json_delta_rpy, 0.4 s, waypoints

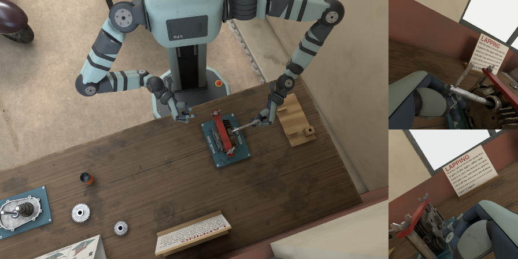R 377 -15 101, 28 94 -17, 96 -29 -1, 0, tips 17 37 67, 15 40 104, 5 37 62, -8 34 55. L 442 206 105, 17 -94 -30, -97 -22 13, 0, tips 12 -52 97, 18 -35 102, 4 -24 94, -9 -37 46. Base. Camera 834 -45 1335, -31 2 -95, 13 99 -2

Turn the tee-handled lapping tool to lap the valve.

{"right": {"position": {"x": 1.0, "y": 1.8, "z": -0.3}, "thumb": {"thumb_x": 0.3, "thumb_y": -0.2, "thumb_z": 0.2}, "index": {"index_x": 0.2, "index_y": -0.6, "index_z": -0.2}, "middle": {"middle_x": 0.0, "middle_y": 0.0, "middle_z": -0.1}, "ring": {"ring_x": 0.0, "ring_y": 0.0, "ring_z": -0.1}}, "left": {"position": {"x": 10.1, "y": 0.7, "z": 0.1}, "rotation": {"roll": 8.9, "pitch": -30.3, "yaw": -11.1}, "thumb": {"thumb_x": 6.0, "thumb_y": -19.3, "thumb_z": -14.3}, "index": {"index_x": -4.1, "index_y": 13.8, "index_z": -8.4}, "middle": {"middle_x": -0.2, "middle_y": 0.5, "middle_z": -0.5}, "ring": {"ring_x": 0.0, "ring_y": 0.4, "ring_z": 0.6}}, "base": {"forward": 0.1, "left": 0.1, "turn_left": 0.1}}
